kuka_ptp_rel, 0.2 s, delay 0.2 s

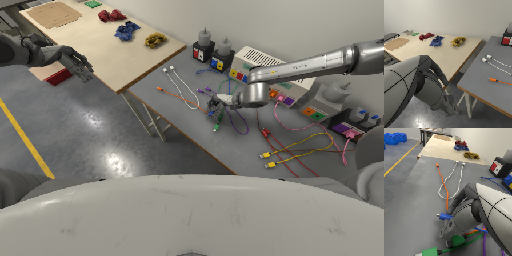R joints 80 63 -103 117 -130 19 -105, 483 -95 852, -20 35 -91, 87 49 0, 2, tips 17 37 121, 19 62 123, 7 48 68, -11 46 60. L joints 91 107 -99 116 -94 36 -125, 532 388 1048, 9 -33 -94, -97 -26 0, 13, tips 16 -30 122, 18 -71 124, 6 -47 80, -11 -43 71. Torso joints 710. Base. Head 0 62. Camera 119 1 1389, 47 0 -88, 0 -100 0

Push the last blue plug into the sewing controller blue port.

R: PTP_REL {A1 0.60, A2 0.14, A3 -0.46, A4 -0.04, A5 0.68, A6 -0.31, A7 -0.39}
R: GRIP(0.0)
L: GRIP(13.2)
